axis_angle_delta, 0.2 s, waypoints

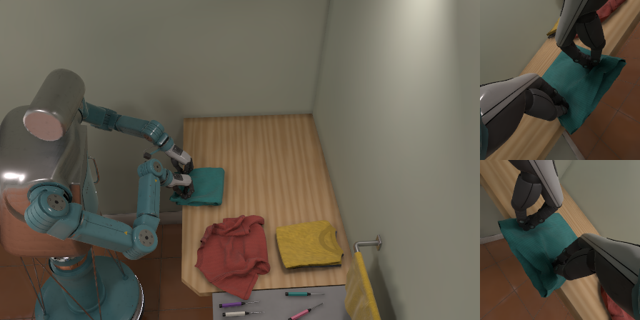R 461 79 792, 4 -1 -100, 97 23 3, 0, tips 14 46 123, 22 51 126, 5 51 124. L 467 196 791, 4 0 -100, -93 36 -3, 0, tips 14 -45 123, 22 -50 125, 4 -50 124. Base. Camera 482 -1171 2220, 11 70 -71, 99 -14 2

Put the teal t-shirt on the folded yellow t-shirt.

right position: -0.2 0.0 0.5; rotation: 0.37 -0.93 0.00 0.5; thumb: 0.3 1.1 -0.4; index: -0.2 -0.9 -0.4; middle: 0.0 -0.3 -0.1
left position: 0.0 0.1 0.6; rotation: -0.40 -0.92 0.00 0.7; thumb: 0.3 -1.2 -0.4; index: -0.2 0.9 -0.4; middle: 0.0 0.3 -0.1
base: 0.0 0.0 0.0
